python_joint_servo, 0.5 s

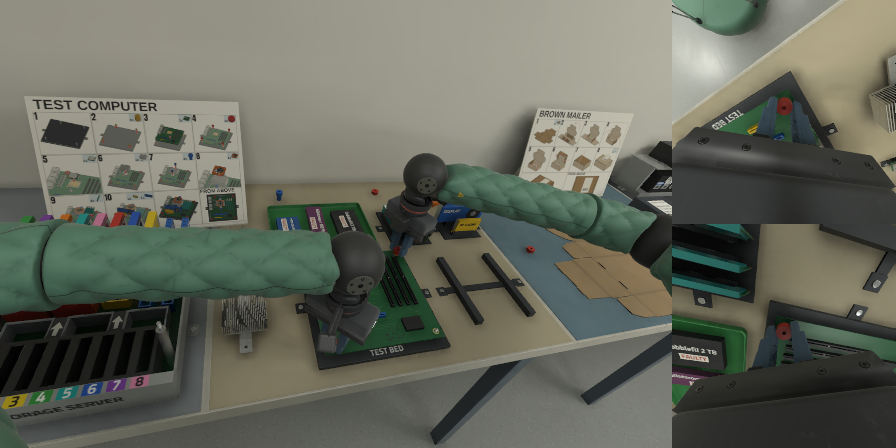R joints 75 40 -80 111 -100 95 -47, 711 -111 849, -1 0 -100, -90 -44 1, 20. L joints 85 46 -96 138 80 -86 48, 496 105 847, 0 0 -100, 70 71 0, 20. Torso joints 585. Base. Camera 208 247 1380, 72 -27 -64, -23 -96 14
right.servo_j([1.312, 0.702, -1.389, 1.941, -1.754, 1.652, -0.814])
right.gripper.move(0.020)
left.servo_j([1.488, 0.802, -1.672, 2.411, 1.397, -1.503, 0.836])
left.gripper.move(0.020)
torso.move(0.585)
base.move(0.000, 0.000, 0.000)

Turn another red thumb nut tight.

right.servo_j([1.263, 0.695, -1.339, 1.939, -1.783, 1.678, 0.286])
right.gripper.move(0.015)
left.servo_j([1.522, 0.799, -1.720, 2.407, 1.403, -1.476, -0.275])
left.gripper.move(0.016)
torso.move(0.590)
